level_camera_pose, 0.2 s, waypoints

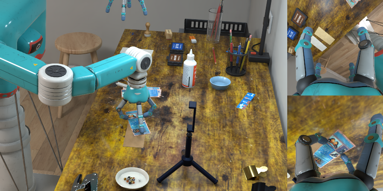R -4 848 1344, 0 100 0, 98 0 22, 49, tips 0 -33 113, 93 0 111, 0 30 111, -91 0 113. L -51 626 1760, 0 100 0, -13 0 -99, 126, tips 0 73 123, 73 0 123, 0 -73 123, -73 0 123. Camera 873, 1 49 87, 100 -2 0
R499712586500600500598500522049t500500500i500500500m500500500r500500500 L487657690500600500487500401126t500500500i500500500m500500500r500500500

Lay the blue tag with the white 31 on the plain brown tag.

R500715578499600500600501494034t500502499m500498499r499500498
